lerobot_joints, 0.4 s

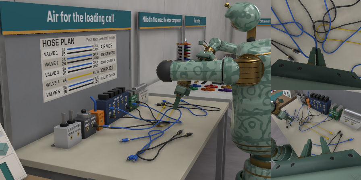R joints 125 101 -102 103 -77 86 -79, 433 -442 267, 44 62 -64, 81 -58 0, 28. L joints 98 5 -95 105 105 -110 -39, 441 -38 112, 30 4 -95, 10 -100 -1, 5. Torso joints 274. Base. Camera -22 1547 532, 39 -90 -20, -92 -40 0
{"right_j1.pos": 125.2, "right_j2.pos": 100.6, "right_j3.pos": -101.7, "right_j4.pos": 102.6, "right_j5.pos": -77.1, "right_j6.pos": 85.9, "right_j7.pos": -78.6, "right_grip.pos": 26, "left_j1.pos": 97.8, "left_j2.pos": 5.5, "left_j3.pos": -95.2, "left_j4.pos": 104.5, "left_j5.pos": 105.1, "left_j6.pos": -110.0, "left_j7.pos": -39.1, "left_grip.pos": 5, "t1.pos": 273.9, "forward.pos": 0.0, "left.pos": 0.0, "turn_left.pos": 0.0}

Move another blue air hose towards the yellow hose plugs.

{"right_j1.pos": 125.2, "right_j2.pos": 100.7, "right_j3.pos": -101.7, "right_j4.pos": 102.5, "right_j5.pos": -77.0, "right_j6.pos": 86.0, "right_j7.pos": -78.7, "right_grip.pos": 26, "left_j1.pos": 89.1, "left_j2.pos": -5.0, "left_j3.pos": -99.6, "left_j4.pos": 94.8, "left_j5.pos": 96.8, "left_j6.pos": -105.9, "left_j7.pos": -38.2, "left_grip.pos": 0, "t1.pos": 273.9, "forward.pos": -0.2, "left.pos": 0.0, "turn_left.pos": 0.0}
